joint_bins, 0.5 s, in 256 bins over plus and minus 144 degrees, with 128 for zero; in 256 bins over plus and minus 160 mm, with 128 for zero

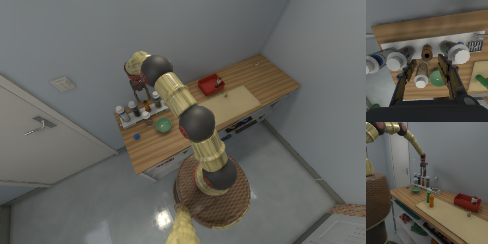R joints -9 44 23 61 0 52 -167, 759 110 222, -1 0 -100, -7 -100 0, 64. Torso joints 402. Base. Camera 40 162 1055, 41 -23 -88, -48 -88 0

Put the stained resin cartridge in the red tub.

128 133 129 125 128 125 128 124 128 128 128 128
